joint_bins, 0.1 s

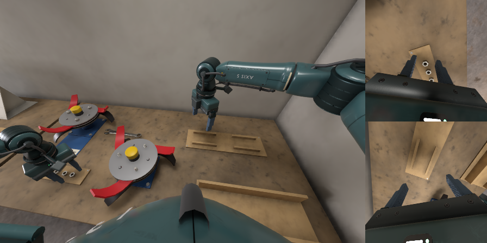R joints 98 18 -100 80 -81 83 -58, 510 -51 166, 0 0 -100, -87 -49 0, 98. L joints 93 97 -114 119 -101 72 77, 299 443 54, 0 0 -100, -81 59 0, 48. Torso joints 443. Base. Camera 112 5 526, 73 4 -68, 6 -100 0

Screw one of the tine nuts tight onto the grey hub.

128 128 128 128 128 128 128 228 129 128 127 128 127 128 129 112 128 128 128 128
